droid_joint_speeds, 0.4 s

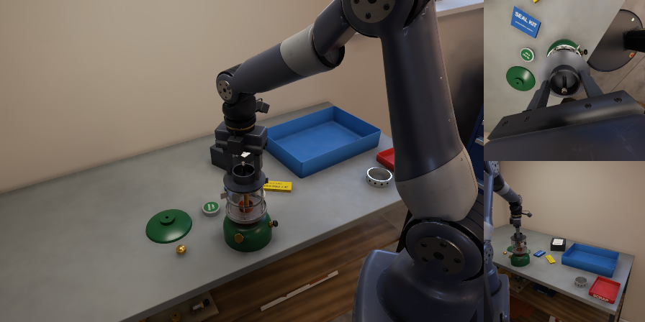R joints 24 31 88 0 61 -111, 459 -181 215, 0 0 -100, -100 6 0, 61. Torso joints 544. Base. Camera 232 449 710, 28 -77 -57, -95 -31 -6

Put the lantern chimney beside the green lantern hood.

[0.00, -0.02, -0.02, 0.00, 0.03, 0.00, 0.55, 0.000, 0.000, 0.000, 0.000]
